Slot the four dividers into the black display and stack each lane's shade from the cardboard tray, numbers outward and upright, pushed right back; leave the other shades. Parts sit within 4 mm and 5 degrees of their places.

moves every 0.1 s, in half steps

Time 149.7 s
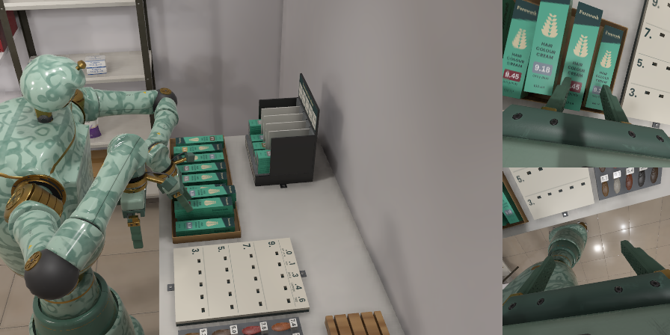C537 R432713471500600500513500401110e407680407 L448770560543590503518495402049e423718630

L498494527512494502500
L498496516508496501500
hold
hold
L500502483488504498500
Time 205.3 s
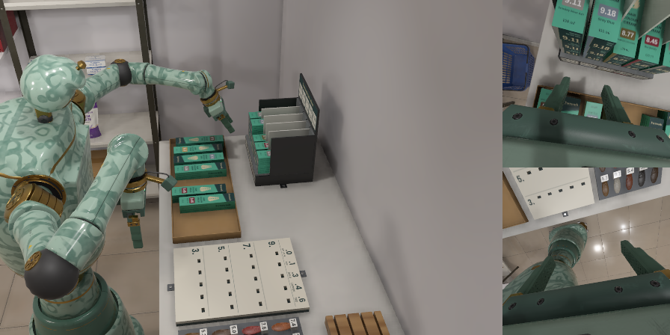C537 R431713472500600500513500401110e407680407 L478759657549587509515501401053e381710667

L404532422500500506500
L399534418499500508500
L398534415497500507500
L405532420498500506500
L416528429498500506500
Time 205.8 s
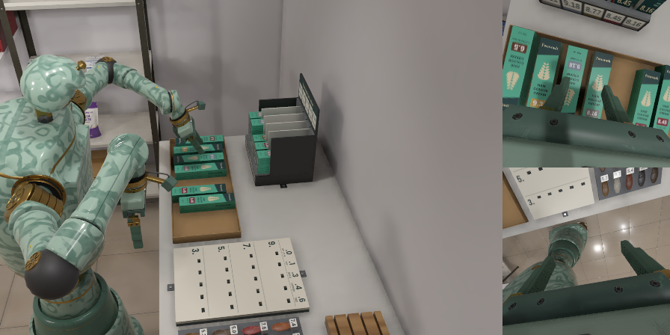C537 R432713472500600500513500401110e407680407 L451767635545589508515501401053e368709670

L430524443498500506500
L448518458
L470510473499500504500
L484506487
hold
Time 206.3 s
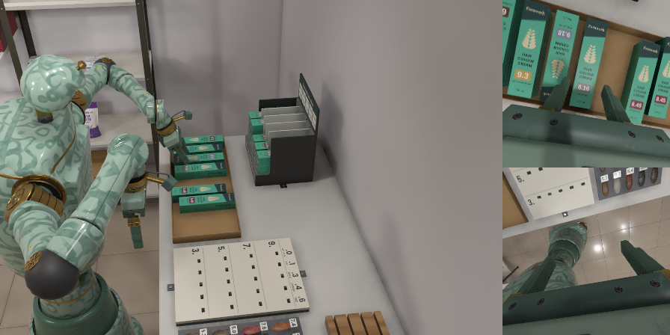C537 R432713472500600500513500401110e407680407 L440772625542590507516501401053e366710670

hold
hold
L500516500500500500497
L498532499
L498536499
L500532500
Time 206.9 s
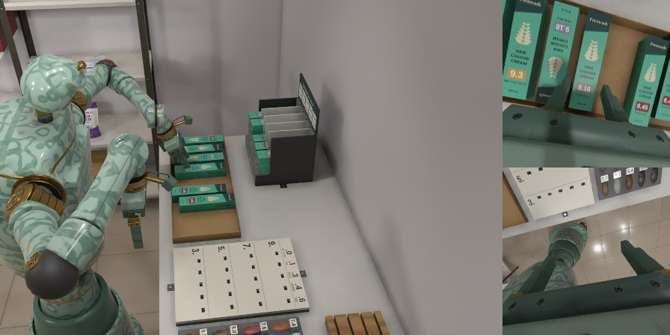C537 R432713472500600500513500401110e407680407 L439777625542590507516501401050e367712670

L498532499
L498532499e510502497
L497530501e508504497
L497524501
L498516499
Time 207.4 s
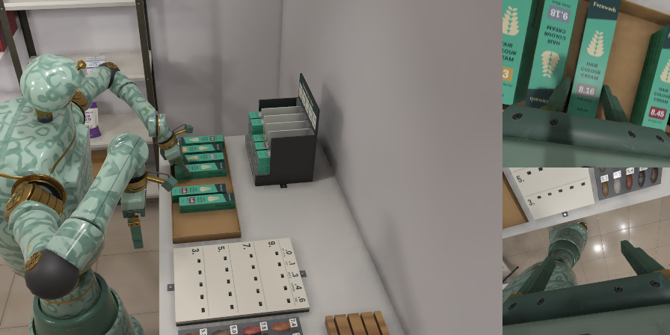C537 R432713472500600500513500401110e407680407 L439786625542590507516501401050e368714670

L500504500502500501460
L500500500502500501460
L500500500500500500460
L500500500500500500490
L500500500500500500490
L500500500500500500490
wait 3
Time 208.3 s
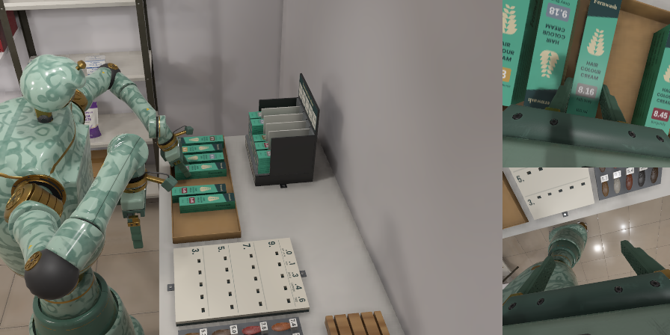C537 R432713471500600500513500401110e407680407 L439786625542591508515502401043e369715669

L500484500
L500464500
L503442499
L507426494
L524424482
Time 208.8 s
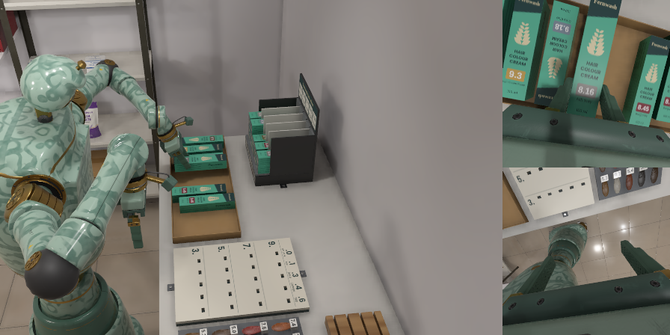C537 R432713472500600500513500401110e407680407 L440775624542591508516501401043e368711670

L542428469500502500500
L559428459
L571428455
L575442467
L576460480
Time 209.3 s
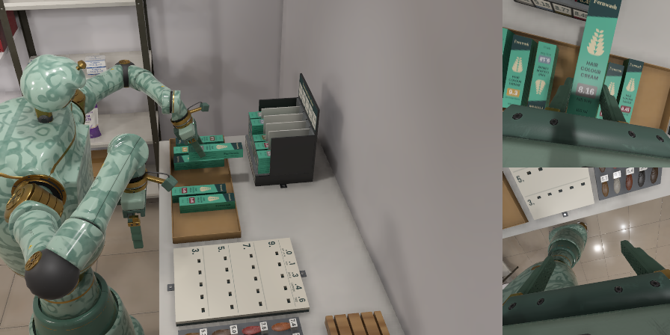C537 R432713471500600500513500401110e407680407 L455758615541591507515501401043e387710665

L575480495e553494474
L573494505e544498476
L555500508
L534500507
L517498505
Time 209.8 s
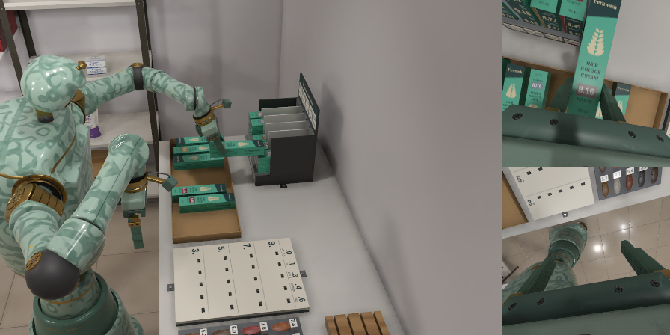C537 R432713472500600500513500401110e407680407 L473755615541591507515501401043e398710659

hold
hold
L498500499
hold
hold
L504496500
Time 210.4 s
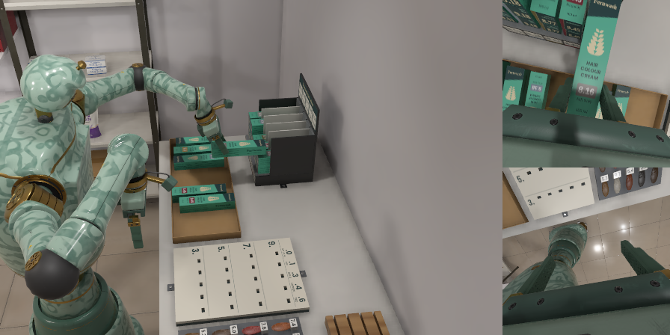C537 R432713472500600500513500401110e407680407 L474755616541591508515501401043e398710659

L513492501
L519492501
L523494502
L533496504
L545498507
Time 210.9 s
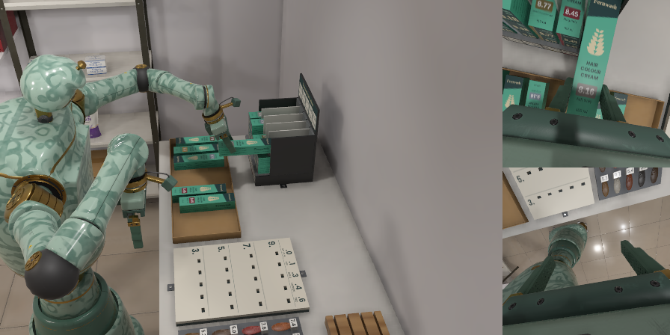C537 R432713472500600500513500401110e407680407 L482754616541591507515501401043e402710656

L559498508
L567500509
L563506509
L553512508
L532516506
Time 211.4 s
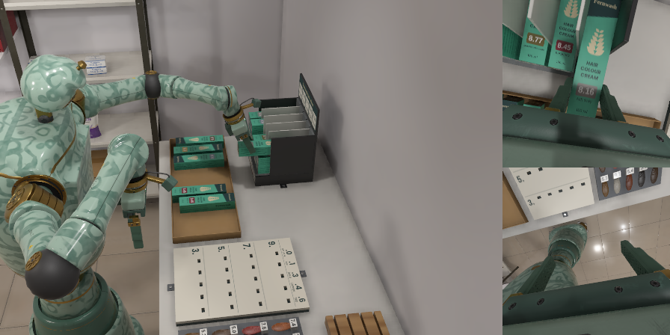C537 R432713472500600500513500401110e407680407 L498756619541591507515501401043e411711648

L514516503
L504510501
hold
hold
hold
L500500500500500500510
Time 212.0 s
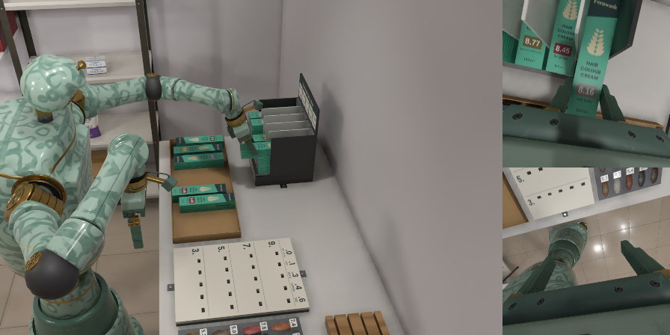C537 R432713472500600500513500401110e407680407 L499758619542591508515502401043e412713647

hold
hold
hold
L490498498
L474498496
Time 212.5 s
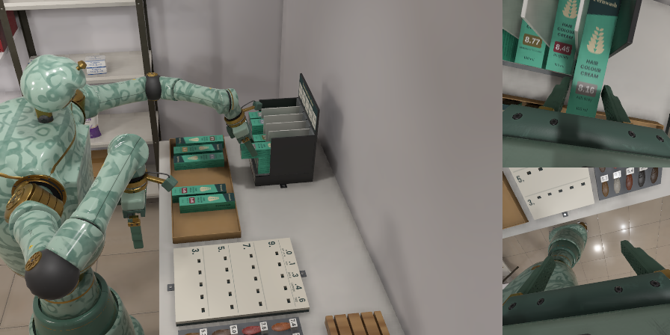C537 R432713471500600500513500401110e407680407 L498758619542591508515502401053e412713647

L453502494
L433504491501500498500
L429506489500500494500
L438508489502500488500
L460508480502500488500
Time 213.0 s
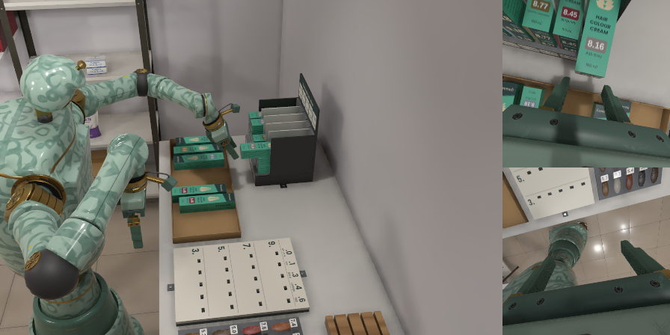C537 R431713472500600500513500401110e407680407 L481759616548587509515502401053e401714656

L483506467
L509502467
L532500478
L548500493
L559498504499500497500
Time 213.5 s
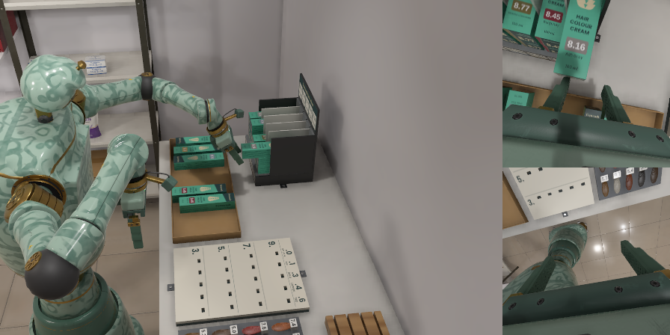C537 R432713471500600500513500401110e407680407 L488760611549587509515502401053e406715652

L559496508
L555498508
L545496507e524494477
L535496505
L520498504
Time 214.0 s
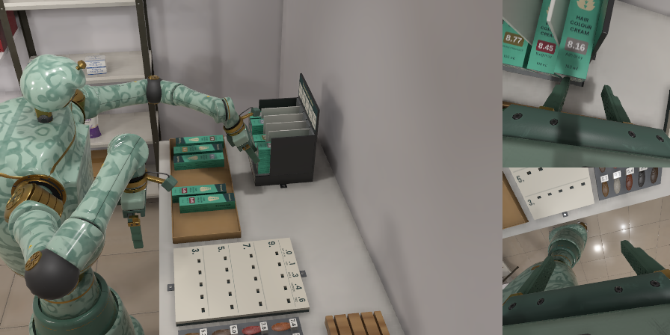C537 R432713471500600500513500401110e407680407 L500760612549587509515501401053e413715645

hold
hold
hold
L487494499
L471488497500504500500
L456488498500518500500
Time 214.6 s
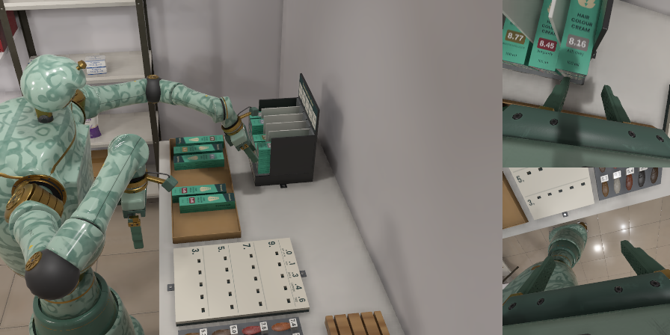C537 R432713471500600500513500401110e407680407 L498759612549587508515501401053e411715647

L449492504499534502500
L454500512499556504500
L466510517500576506500
L468514522500590504500
L466514527500594504500
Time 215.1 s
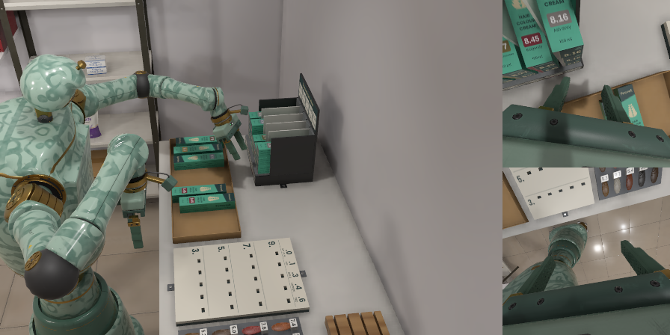C537 R432713472500600500513500401110e407680407 L487760615542589481457501410053e399716657

L462514530502596505500
L462514530505598504500
L462516530506600502500
L462516532506598502500
L460516536506598500500
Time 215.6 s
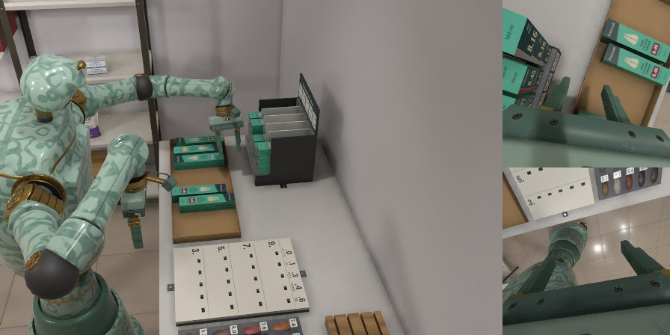C537 R432713472500600500513500401110e407680407 L476764624508591460402500480053e401718655

L461516539509598499500
L461516539510598497500
L462516541510600497500
L463518546510600497500
L465518544508596495500
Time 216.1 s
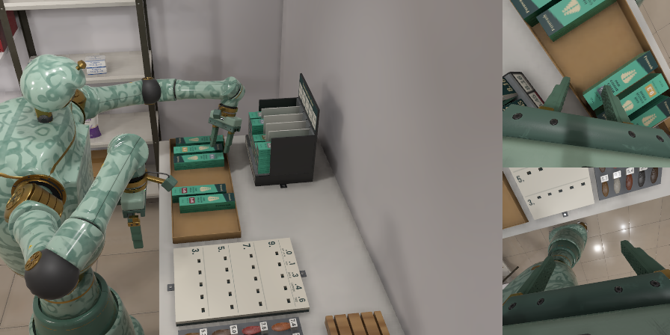C537 R432713471500600500513500401110e407680407 L466769635476594474426500568053e407719650

L469516541507590494500
L472514538506580496500
L483508528503558497500
L489506517503538497500
L495502509503518499500
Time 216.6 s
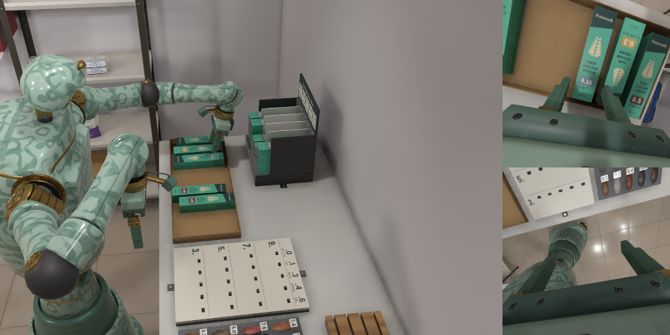C537 R432713472500600500513500401110e407680407 L460772644470595496482499598053e405722650

hold
L498500499500500500500
hold
hold
L498516499500500500497
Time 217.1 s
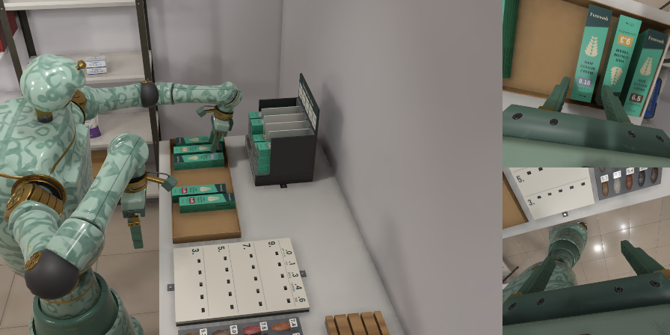C537 R432713472500600500513500401110e407680407 L460772644470595497484498599053e405722651

L496532500
L497536501
L499534502
L498532499
L499532497e500512496
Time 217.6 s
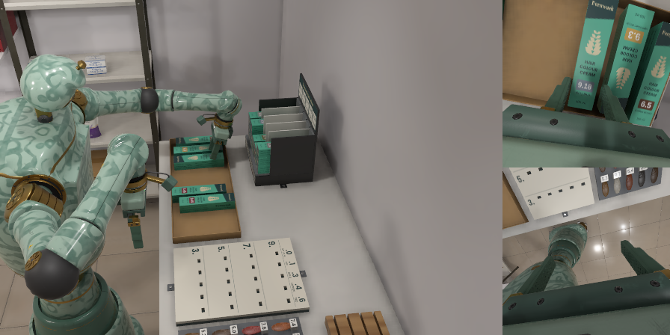C537 R432713472500600500513500401110e407680407 L459781644469595497484498599050e404728649

L500530500
L500524500
L500514500
L500504500500500500460
L498500499500500500460
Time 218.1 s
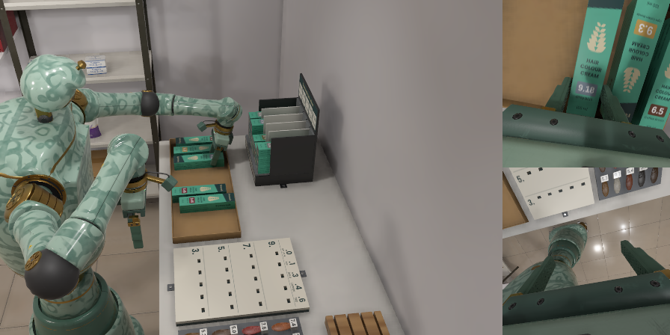C537 R432713472500600500513500401110e407680407 L459787644469595497484498599044e405730647

L498500499500500500460
L498502499500500500490
L500502500500500500490
L500500500500500500490
hold
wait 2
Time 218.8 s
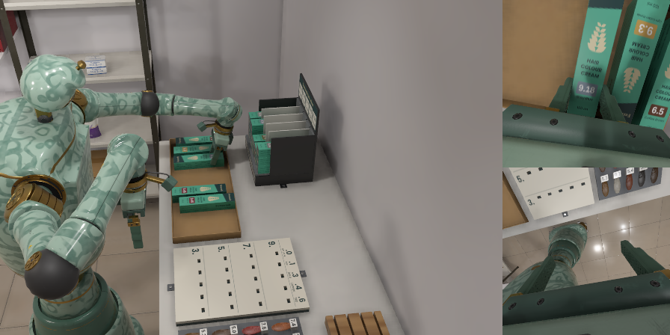C537 R432713471500600500513500401110e407680407 L459787644469595497484498599043e405730647

L497482501
L497462501
L499440502500498500500
L500430500500494500500
L498442499499478502500
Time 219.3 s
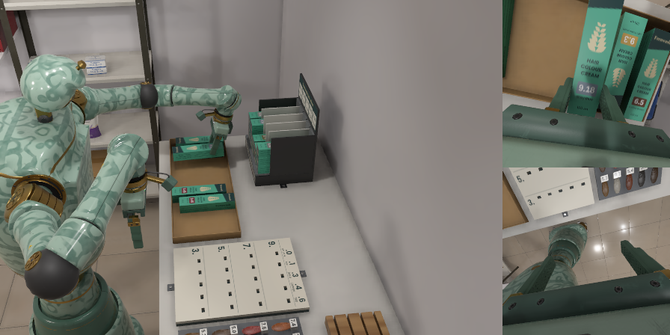C537 R432713471500600500513500401110e407680407 L459774644470595496480498598043e404723651

L496458500499460502500
L495466502499436502500
L496468500497416501500
L495468502497406501500
L496466505499402502500
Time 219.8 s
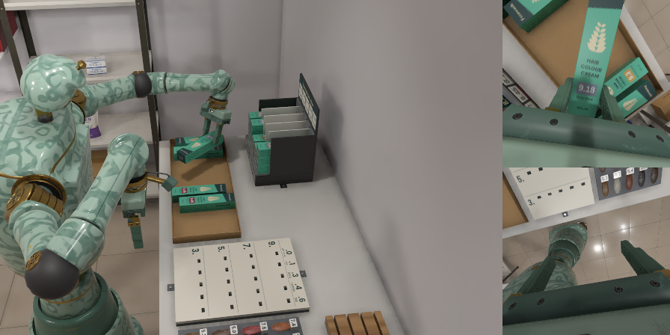C537 R432713472500600500513500401110e407680407 L458765645481595476419499559043e398716657

L498468506499400502500
L498468506498400499500
L497466507498402499500
L496466509497402501500
L498466512497400501500
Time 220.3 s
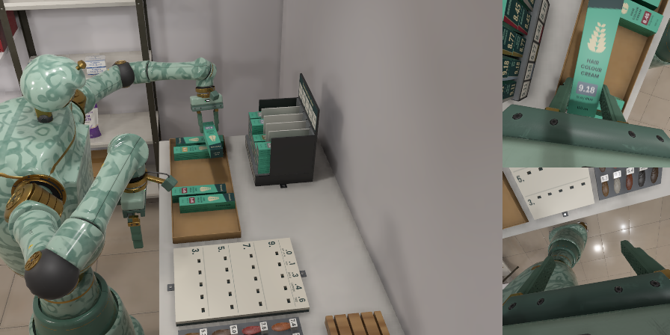C537 R432713472500600500513500401110e407680407 L458757647510595471406500467043e382711666

L498468512499400502500
L497466514499400502500
L494466515500402500500
L492468514500402500500
L494470515497406501500
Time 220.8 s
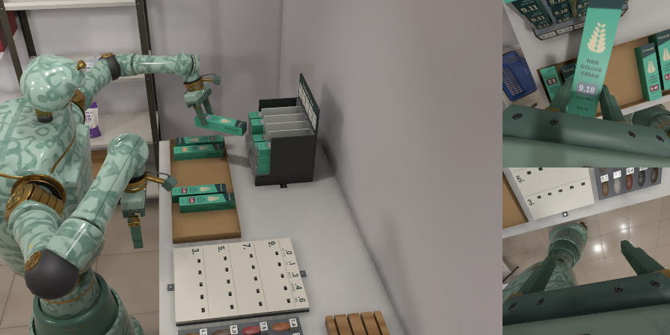C537 R432713472500600500513500401110e407680407 L457749650529595491464502407043e371706670

L499474513497420501500
L508482512499440502500
L531490510500464500500
L550496509500480500500
L548500508
